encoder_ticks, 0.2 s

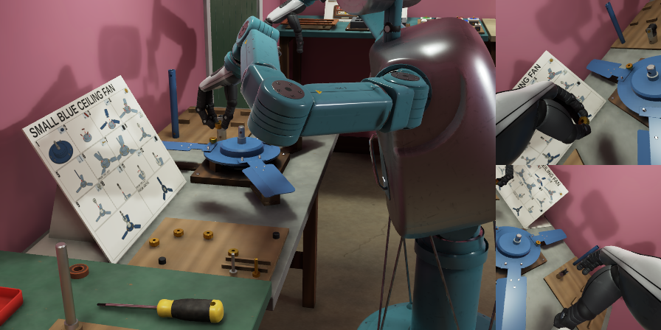R joints 150 67 -88 129 98 -85 51, 468 -230 272, 0 0 -100, 97 26 0, 86, tips 15 -4 124, 21 97 125, 4 98 125. L joints 119 54 -75 127 75 -86 60, 531 179 187, 0 0 -100, -98 22 0, 11, tips 16 -34 124, 24 -60 125, 6 -60 125. Torso joints 96. Base. Camera 146 1512 616, 22 -91 -36, -97 -23 -2
3754,2806,1048,3520,3166,1079,2624,86,15,-4,124,21,97,125,4,98,125,3398,2667,1198,3497,2902,1069,2731,11,16,-34,124,24,-60,125,6,-60,125,96,0,0,2048

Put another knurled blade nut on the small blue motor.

3754,2807,1049,3520,3166,1080,2623,87,15,-5,124,21,96,125,4,98,125,3410,2552,1187,3491,2879,1031,2827,0,17,-46,121,23,-53,123,6,-55,123,96,0,0,2048
